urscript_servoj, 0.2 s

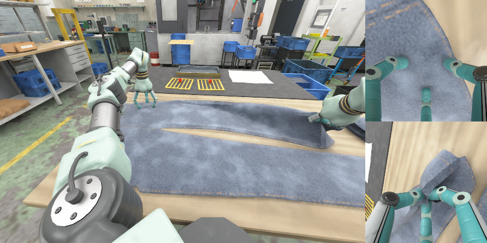R joints 97 -4 -84 47 -129 70 11, 748 102 105, 63 30 -72, -65 -31 -70, 4, tips 0 -10 144, 9 5 142, -9 5 143. L joints 101 76 -86 40 -144 126 -22, 362 751 16, 0 0 -100, 51 86 -1, 66, tips 0 41 146, 37 -20 146, -36 -20 146. Torso joints 176. Base. Head 52 36. Camera 79 71 408, 50 64 -58, 78 -62 0
servoj([1.7006, -0.0620, -1.4597, 0.8196, -2.2435, 1.2246, 0.1833]) # right
rq_move(248) # right
set_thumb([0.000, -0.010, 0.144]) # right
set_index([0.009, 0.005, 0.142]) # right
set_middle([-0.009, 0.005, 0.143]) # right
servoj([1.7566, 1.3214, -1.4970, 0.6948, -2.5161, 2.2078, -0.3858]) # left
rq_move(136) # left
set_thumb([0.000, 0.041, 0.146]) # left
set_index([0.037, -0.020, 0.146]) # left
set_middle([-0.036, -0.020, 0.146]) # left
set_torso([0.176])
set_base([0.000, 0.000, 0.0000])
set_head([0.9022, 0.6206])

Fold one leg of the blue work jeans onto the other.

rq_move(236) # right
set_thumb([0.000, 0.010, 0.132]) # right
set_index([-0.013, -0.008, 0.126]) # right
set_middle([0.013, -0.007, 0.126]) # right
servoj([1.7451, 1.3274, -1.4908, 0.7051, -2.5069, 2.1940, -0.3722]) # left
rq_move(213) # left
set_thumb([0.000, 0.025, 0.142]) # left
set_index([0.015, -0.009, 0.140]) # left
set_middle([-0.015, -0.008, 0.140]) # left
set_base([0.000, 0.000, -0.0003])
set_head([0.8997, 0.6209])
